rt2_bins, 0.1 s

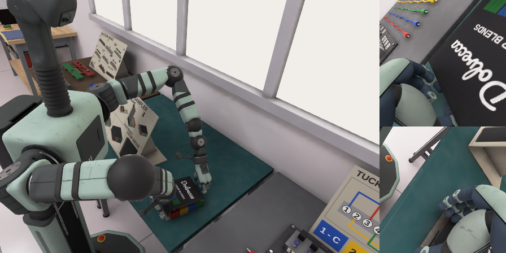R 337 -3 902, 17 -9 -98, -58 79 -17, 59, tips 13 4 104, 18 75 106, 3 74 105, -10 74 102. L 470 138 881, -13 -11 -98, -61 79 0, 9, tips 14 -24 90, 15 -55 92, 5 -36 62, -8 -34 56. Base. Camera 485 -536 1689, -8 81 -59, 99 14 6

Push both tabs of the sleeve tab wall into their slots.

0 129 128 125 128 128 128 70 128 128 128 128 128 128 128 128 128 128 128 128 128 128 128 128 128 128 226 128 128 128 128 128 128 128 128 128 128 128 128 128 128 128
